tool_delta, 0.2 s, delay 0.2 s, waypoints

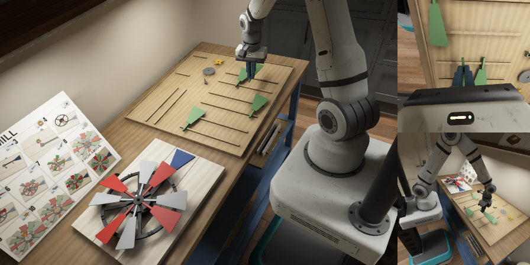R 127 660 975, -1 100 1, -92 -1 40, 5. Base. Camera 744, -9 70 71, 99 13 0

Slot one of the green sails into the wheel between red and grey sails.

R538510476500500481495 B500500500
